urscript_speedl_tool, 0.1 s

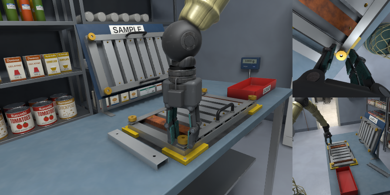R 75 235 421, -1 100 0, 85 1 -53, 40. Base. Camera 295, -2 29 96, 100 8 0

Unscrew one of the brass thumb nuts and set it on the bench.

speedl(in_tool([0.000, 0.000, 0.000, 0.00, -0.01, -0.26]), a=5)
rq_move(208)
set_base([0.000, 0.000, 0.00])
